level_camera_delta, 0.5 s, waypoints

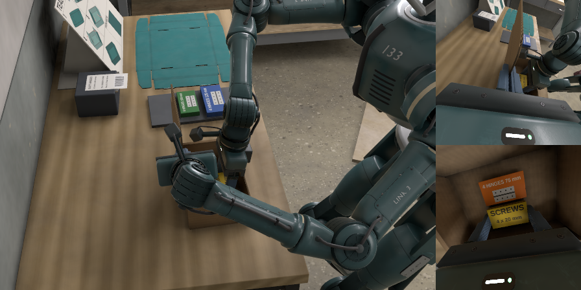R 0 945 989, -17 99 -2, -18 -1 98, 75. L -85 776 899, -15 43 89, 99 -1 17, 3. Base. Camera 970, -1 64 77, 100 2 0

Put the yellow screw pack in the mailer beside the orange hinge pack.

R500506500500501501513 L500500499500499500497 B499500500
